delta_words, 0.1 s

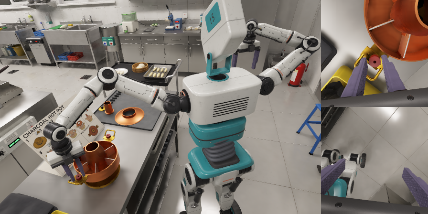R 480 530 1126, 0 100 0, 97 0 24, 128. L -428 704 527, 0 100 -1, 84 1 54, 32. Base. Camera 859, -5 57 82, 100 8 0

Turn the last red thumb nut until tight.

L right 0 ccw 28 B500500500
